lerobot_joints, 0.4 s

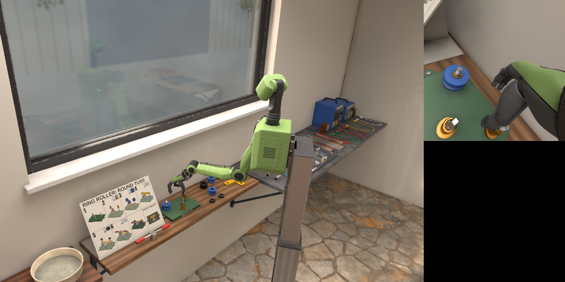R joints 18 4 75 -57 8, 590 -199 92, -2 1 -100, 99 -13 -2, 68, tips 15 5 124, 24 88 125, 7 88 125, -10 40 66. Torso joints 926. Base. Camera 9 1526 1243, 19 -90 -40, -97 -23 5
{"j1.pos": 18.0, "j2.pos": 4.2, "j3.pos": 74.6, "j4.pos": -56.8, "j5.pos": 7.5, "grip.pos": 71, "thumb_x.pos": 14.7, "thumb_y.pos": 5.4, "thumb_z.pos": 124.2, "index_x.pos": 23.5, "index_y.pos": 87.7, "index_z.pos": 125.3, "middle_x.pos": 6.5, "middle_y.pos": 88.4, "middle_z.pos": 125.3, "ring_x.pos": -9.8, "ring_y.pos": 40.3, "ring_z.pos": 65.8, "t1.pos": 925.8, "forward.pos": 0.0, "left.pos": 0.0, "turn_left.pos": 0.0}

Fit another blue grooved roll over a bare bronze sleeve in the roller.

{"j1.pos": 13.2, "j2.pos": 13.7, "j3.pos": 79.7, "j4.pos": -61.9, "j5.pos": 24.6, "grip.pos": 70, "thumb_x.pos": 14.7, "thumb_y.pos": 5.0, "thumb_z.pos": 124.2, "index_x.pos": 23.5, "index_y.pos": 87.9, "index_z.pos": 125.2, "middle_x.pos": 5.8, "middle_y.pos": 88.2, "middle_z.pos": 125.3, "ring_x.pos": -9.8, "ring_y.pos": 40.4, "ring_z.pos": 65.7, "t1.pos": 925.8, "forward.pos": 0.0, "left.pos": 0.0, "turn_left.pos": 0.0}
